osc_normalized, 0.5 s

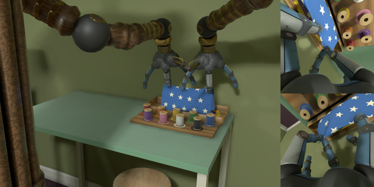R 759 -372 948, 37 -1 -93, 89 28 35, 0, tips 0 -31 177, 115 0 177, 1 -13 172, -115 0 177. L 741 -187 941, 37 0 -93, -88 -32 -35, 0, tips 0 0 179, 116 0 177, 1 -18 180, -115 0 177. Base. Camera -413 -601 1232, 87 42 -27, 44 -90 0

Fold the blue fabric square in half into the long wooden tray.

[0.123, -0.005, -0.164, 0.018, -0.009, -0.013, 1.00, 0.000, 0.000, 0.000, 0.000, 0.000, 0.000, 0.000, 0.000, 0.000, 0.000, 0.000, 0.000, 0.118, -0.002, -0.158, 0.019, -0.008, 0.001, 1.00, 0.000, 0.000, 0.000, 0.000, 0.000, 0.000, 0.000, 0.000, 0.000, 0.000, 0.000, 0.000, 0.000, 0.000, 0.000]
